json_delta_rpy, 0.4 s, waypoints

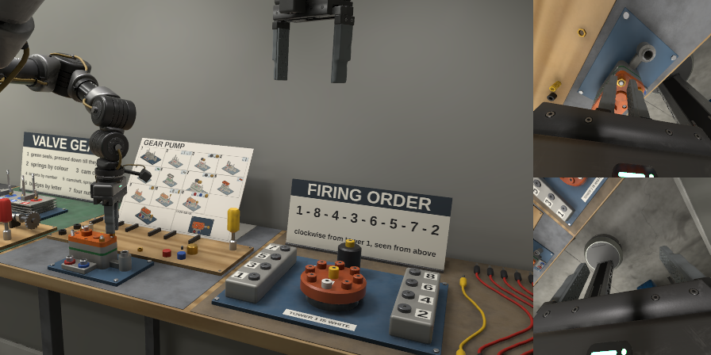R 499 -389 487, 0 0 -100, 0 -100 0, 110. L 427 225 96, 0 0 -100, -63 -78 0, 17. Camera 36 -891 484, 60 77 -22, 79 -61 3

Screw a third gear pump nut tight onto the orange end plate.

{"right": {"position": {"x": 0.0, "y": -0.1, "z": -0.4}}, "left": {"position": {"x": -0.3, "y": 0.5, "z": -7.8}, "rotation": {"roll": 0.0, "pitch": 0.0, "yaw": 5.0}}}
